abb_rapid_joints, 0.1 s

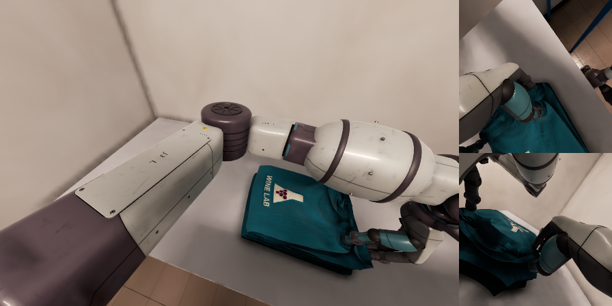R joints 76 78 -62 100 155 -58 -94, 610 -333 102, 8 56 -83, 13 82 56, 32, tips 21 31 153, 30 84 155, 6 84 155. L joints 113 -13 -92 95 84 -94 10, 410 -302 100, 10 65 -75, 12 74 66, 32, tips 22 -32 153, 30 -84 155, 6 -84 154. Torso joints 402. Base. Head 9 43. Camera 229 12 558, 72 11 -68, 15 -99 0
T_ROB_R: MoveAbsJ [76.4,78.1,-61.9,99.7,155.0,-58.3,-93.7], vmax, fine, tool0;
T_ROB_R: g_MoveTo 32.3;
T_ROB_R: Set_thumb [21.2,31.5,153.3];
T_ROB_R: Set_index [29.6,84.4,154.9];
T_ROB_R: Set_middle [5.8,84.0,154.6];
T_ROB_L: MoveAbsJ [112.8,-13.3,-91.9,95.5,84.2,-94.3,9.9], vmax, fine, tool0;
T_ROB_L: g_MoveTo 31.8;
T_ROB_L: Set_thumb [21.6,-31.8,153.1];
T_ROB_L: Set_index [29.6,-84.2,154.6];
T_ROB_L: Set_middle [5.6,-83.9,154.4];
Set_torso [402.1];
Set_base [0.0,0.0,0.0];
Set_head [8.5,43.0];

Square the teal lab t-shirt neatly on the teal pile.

T_ROB_R: MoveAbsJ [76.5,78.2,-61.8,99.8,155.0,-58.4,-93.5], vmax, fine, tool0;
T_ROB_R: g_MoveTo 31.2;
T_ROB_R: Set_thumb [21.1,31.9,153.2];
T_ROB_R: Set_index [29.5,83.9,155.1];
T_ROB_R: Set_middle [5.8,84.4,154.2];
T_ROB_L: MoveAbsJ [112.9,-13.3,-91.8,95.5,84.3,-94.5,10.0], vmax, fine, tool0;
T_ROB_L: g_MoveTo 30.9;
T_ROB_L: Set_thumb [21.6,-32.8,153.1];
T_ROB_L: Set_index [29.6,-83.2,154.6];
T_ROB_L: Set_middle [5.6,-83.7,154.3];
Set_head [8.5,43.1];
